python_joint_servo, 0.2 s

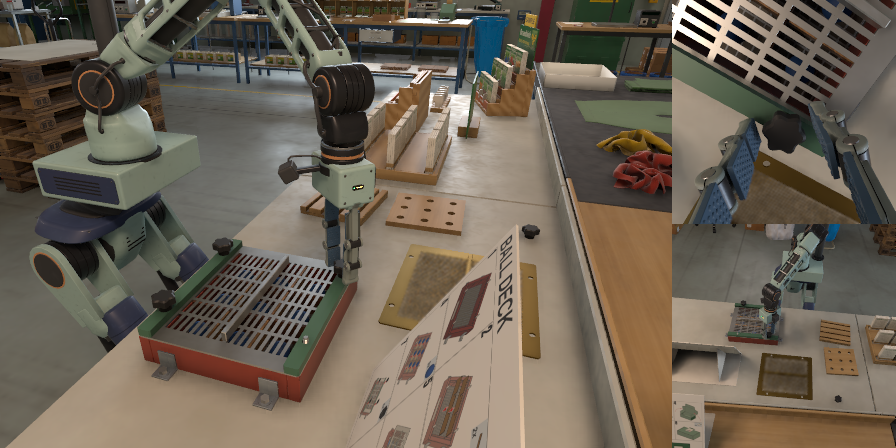R joints -12 49 -41 88 36 58 94, 567 -145 88, 0 0 -100, -72 69 0, 48. Torso joints 340. Base. Camera 767 -767 500, -28 84 -46, 95 32 0
arm.servo_j([-0.203, 0.849, -0.715, 1.529, 0.625, 1.004, 1.644])
arm.gripper.move(0.048)
torso.move(0.340)
base.move(0.000, 0.000, 0.000)

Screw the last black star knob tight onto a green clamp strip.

arm.servo_j([-0.212, 0.822, -0.728, 1.521, 0.604, 1.035, 1.651])
